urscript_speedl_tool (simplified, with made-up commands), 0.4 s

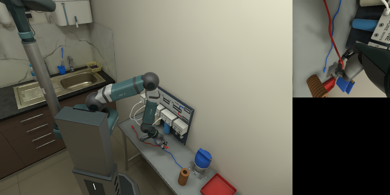R 167 991 736, 54 60 -58, 41 41 81, 3, tips 18 34 106, 19 58 107, 7 45 63. Base. Camera 1933, 1 59 81, 100 -3 0

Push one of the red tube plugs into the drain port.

speedl(in_tool([-0.112, 0.068, -0.117, -0.22, -0.39, -0.94]), a=5)
rq_move(255)
set_thumb([0.000, 0.010, -0.004])
set_index([0.001, -0.010, -0.005])
set_middle([0.000, 0.000, 0.000])
set_base([0.000, 0.000, 0.000])
